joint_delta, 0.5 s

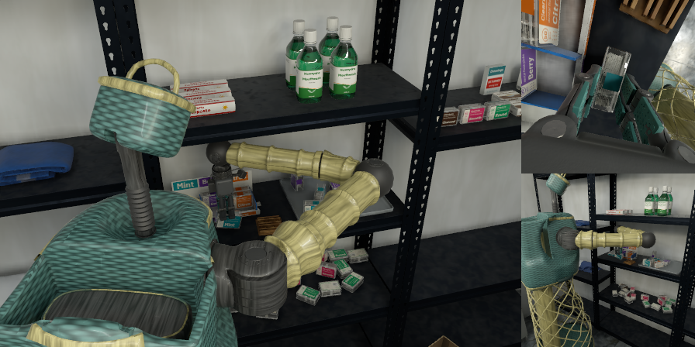R joints 88 36 91 117 -92 -92 150, 626 -34 72, 1 -2 -100, -94 -35 0, 32. Torso joints 736. Base. Camera -702 -350 1046, 85 12 -52, 13 -99 -3

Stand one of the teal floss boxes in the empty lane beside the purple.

R484495494499487519504496 T505 B500500500
